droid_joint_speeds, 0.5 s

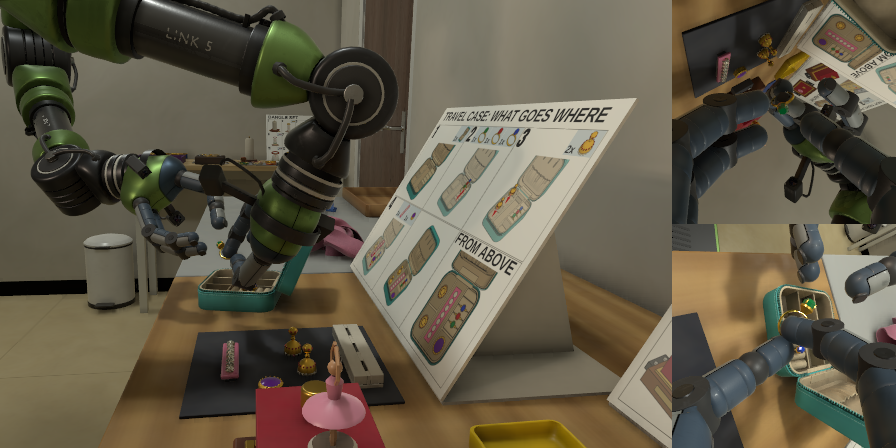R joints -5 29 45 4 -100 -106, 492 -86 887, -53 63 -56, 6 69 72, 7, tips 0 -3 142, 12 7 146, -12 35 147. L joints -51 -15 80 -121 -53 -9, 439 -47 909, 75 -54 -39, 64 44 63, 19, tips 0 19 146, 12 -17 147, -12 -17 146. Torso joints 762. Base. Camera 633 -632 1040, -6 98 -20, 100 7 3

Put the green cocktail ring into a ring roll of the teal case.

[0.00, 0.00, 0.00, 0.00, 0.00, 0.00, 0.97, 0.000, 0.000, 0.000, 0.000, 0.000, 0.000, 0.000, 0.000, 0.000, -0.02, 0.12, -0.07, 0.24, 0.00, -0.21, 0.85, 0.000, 0.000, 0.000, 0.000, 0.000, 0.000, 0.000, 0.000, 0.000, 0.000, 0.000, 0.000, 0.000]
